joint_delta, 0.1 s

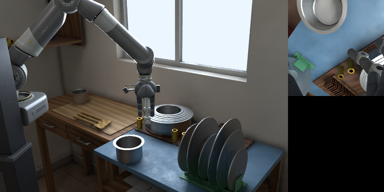R joints 58 37 -11 100 -15 52 -95, 249 -527 169, -13 -4 -99, 96 26 -13, 127, tips 0 -114 162, 30 91 175, 0 36 178, -30 87 176. Torso joints 789. Base. Camera -953 -818 721, 91 23 -34, 23 -97 -4

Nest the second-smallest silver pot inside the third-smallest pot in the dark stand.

R516464481570503466512499t500499500i500499500m500500500r500499500 B500500500
